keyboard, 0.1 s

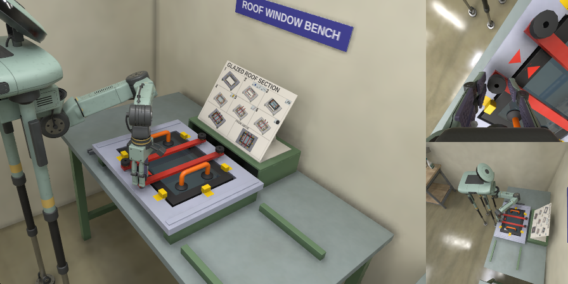R -181 818 1038, 0 100 0, 27 0 96, 44. Base. Camera 953, 5 53 85, 100 -8 0

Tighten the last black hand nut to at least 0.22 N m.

> f1 s1 q12
